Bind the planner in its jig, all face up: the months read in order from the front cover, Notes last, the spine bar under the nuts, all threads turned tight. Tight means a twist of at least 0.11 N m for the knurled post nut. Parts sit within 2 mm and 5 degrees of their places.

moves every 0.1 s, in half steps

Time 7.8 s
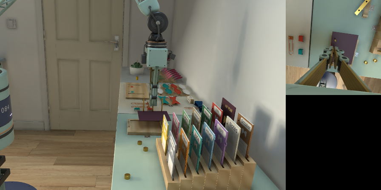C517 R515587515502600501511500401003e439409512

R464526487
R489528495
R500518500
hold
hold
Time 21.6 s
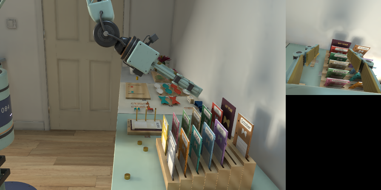C517 R545555460589545503507493401107e430407472

R521540449514496460500
R529550462511498466500
R536558473508498475500
R536552487506500485500
R527540494
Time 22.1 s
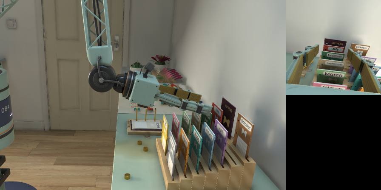C517 R553567451597522508508500400107e446433455

R516520502
hold
hold
hold
R500502500
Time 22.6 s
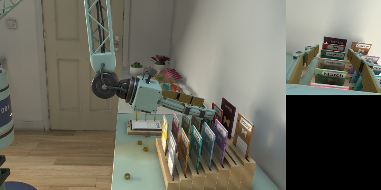C517 R555570451597521508508500400107e449436455

hold
R500500500500500500473
hold
hold
hold
hold
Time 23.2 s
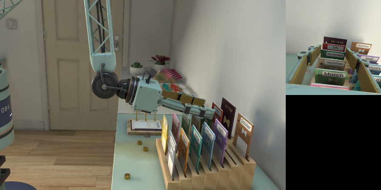C517 R555570451597521508508500400091e449436455

hold
R500486500
R500452500
R500418500
R500396500
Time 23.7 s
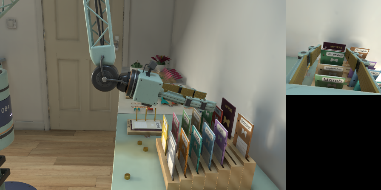C517 R555561451598521508508500400090e444429457

R499392504498500502500
R495392511495500507500
R490398518494502511500
R486408526492504517500
R483420535489506522500
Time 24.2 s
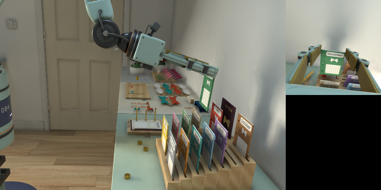C517 R553534455596528506507497400090e425403469

R478440544488508530500
R475460550487508534500
R471480553487508538500
R471496555490506540500
R473508552492506540500
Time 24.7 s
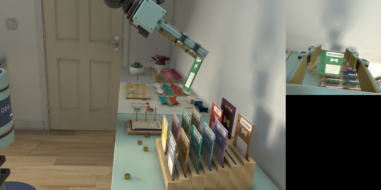C517 R547524466586552497503488401090e407384489

R475518552494504539500
R473530552496504541500
R474536546496504541500
R476542542497504537500
R478548542499502536500
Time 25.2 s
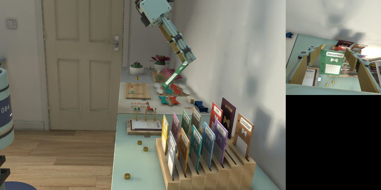C517 R540532479560580490504485401090e405382499

R478554546501502536500
R478560544503502538500
R480566541503502538500
R479570539504502540500
R479574539504500540500
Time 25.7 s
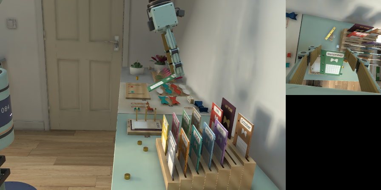C517 R534547491530595491506488401090e418391505

R481578537503502538500
R481584535505502538500
R481586535507502537500
R482588533507500537500
R482590531507500537500
